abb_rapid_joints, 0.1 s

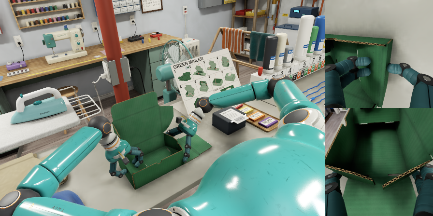R joints 85 75 -73 101 131 -41 24, 515 -118 30, 5 76 -64, 100 -7 0, 126, tips 0 -85 139, 12 83 142, -12 78 144. L joints 93 59 -60 103 95 -79 -32, 499 89 60, -3 -31 -95, 9 95 -31, 30, tips 0 24 126, 12 -23 128, -12 -23 128. Torso joints 395. Base. Camera -115 323 674, 73 -47 -49, -59 -80 -9
T_ROB_R: MoveAbsJ [85.2,74.8,-73.1,101.2,131.2,-41.0,24.0], vmax, fine, tool0;
T_ROB_R: g_MoveTo 126.1;
T_ROB_R: Set_thumb [0.0,-85.0,139.5];
T_ROB_R: Set_index [11.5,83.0,141.5];
T_ROB_R: Set_middle [-11.5,78.4,143.8];
T_ROB_L: MoveAbsJ [93.2,59.0,-59.7,103.4,94.5,-79.3,-31.6], vmax, fine, tool0;
T_ROB_L: g_MoveTo 29.7;
T_ROB_L: Set_thumb [0.0,24.0,126.5];
T_ROB_L: Set_index [11.5,-23.0,128.4];
T_ROB_L: Set_middle [-11.5,-22.6,128.1];
Set_torso [395.3];
Set_base [0.0,0.0,0.0];

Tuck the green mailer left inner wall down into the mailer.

T_ROB_R: MoveAbsJ [85.3,74.7,-73.2,101.1,131.1,-41.0,24.3], vmax, fine, tool0;
T_ROB_R: Set_thumb [0.0,-78.6,142.8];
T_ROB_R: Set_index [11.5,80.4,142.9];
T_ROB_R: Set_middle [-11.5,74.8,145.3];
T_ROB_L: MoveAbsJ [96.4,55.6,-63.8,102.7,90.3,-84.0,-28.2], vmax, fine, tool0;
T_ROB_L: g_MoveTo 33.7;
T_ROB_L: Set_thumb [0.0,26.4,128.5];
T_ROB_L: Set_index [11.5,-24.5,129.5];
T_ROB_L: Set_middle [-11.5,-25.1,130.1];
Set_base [0.0,-0.1,0.0];
